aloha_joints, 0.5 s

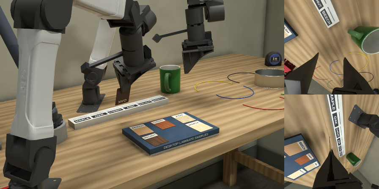R joints 61 15 93 46 77 32, 204 89 112, 0 48 -88, -54 74 41, 0. L joints 1 19 81 74 90 -3, 398 295 121, 10 -1 -100, 7 100 0, 75. Camera 323 -837 397, -7 95 -31, 100 6 -4
[0.017, 0.333, 1.420, 1.292, 1.563, -0.053, 1.00, 1.067, 0.267, 1.625, 0.797, 1.337, 0.556, 0.00]

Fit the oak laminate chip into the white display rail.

[0.017, 0.333, 1.420, 1.292, 1.563, -0.053, 1.00, 1.420, 0.499, 1.238, 1.128, 1.707, 0.783, 0.00]
